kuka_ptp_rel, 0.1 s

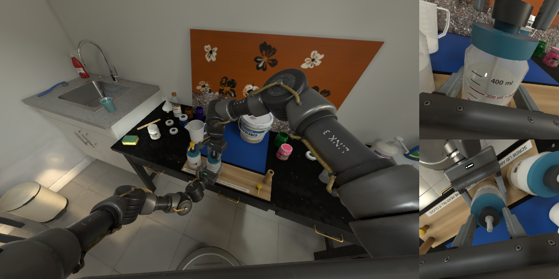R joints 98 -3 -132 72 -50 19 -147, 585 -52 160, 2 2 -100, 68 73 3, 50. L joints 43 6 -113 61 50 -22 -117, 594 -57 59, 84 -53 -14, -53 -85 0, 79. Torso joints 811. Base. Head -3 46. Camera 131 -4 748, 69 -4 -72, -5 -100 0

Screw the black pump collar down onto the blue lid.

R: PTP_REL {A1 -0.05, A2 -0.05, A3 -0.15, A4 -0.05, A5 0.20, A6 0.00, A7 -0.71}
R: GRIP(9.9)
L: GRIP(74.9)
